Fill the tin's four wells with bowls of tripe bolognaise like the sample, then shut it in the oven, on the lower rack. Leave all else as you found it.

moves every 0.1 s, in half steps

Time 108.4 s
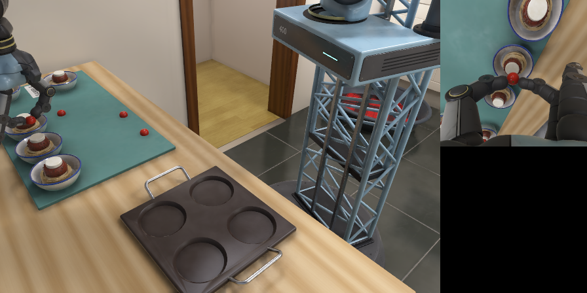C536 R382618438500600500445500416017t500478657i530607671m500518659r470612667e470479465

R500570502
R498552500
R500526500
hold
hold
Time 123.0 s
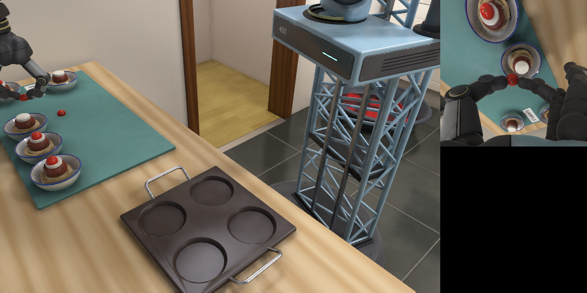C536 R366617464501600500400501492016t500477658i530603672m500517660r470603673e464488467

R474504490
hold
R502500500
hold
R500504500
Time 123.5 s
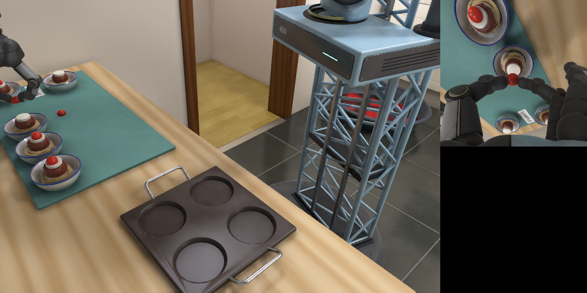C536 R362617463500600500400500492016t500477658i530603672m500517660r470603673e463491467

R498530502
R498556502
R498566502
R496552500
R500528500
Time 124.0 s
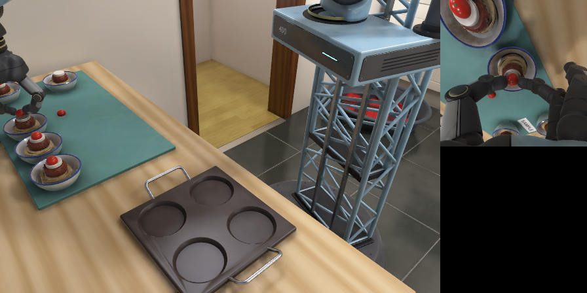C536 R362628463501600500400501492016t500477658i530603672m500517660r470603673e460498467

hold
R500500502
hold
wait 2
R500500500
R500498500t500501500m500499500
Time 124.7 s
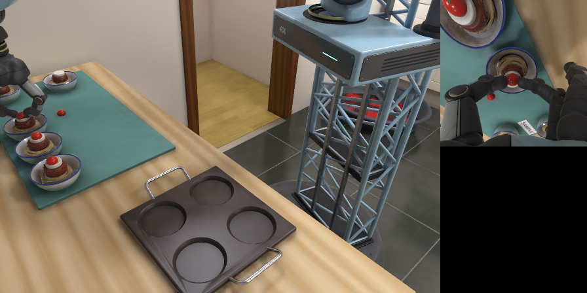C536 R362629463500600500400500492016t500477658i530603672m500517660r470603673e459499467

Rt500499500m500501500
R500492500
R502472504t500499500m500501500
R506452512t500498500m500501500
R524452542t500495500i500511494m500506500r500511493
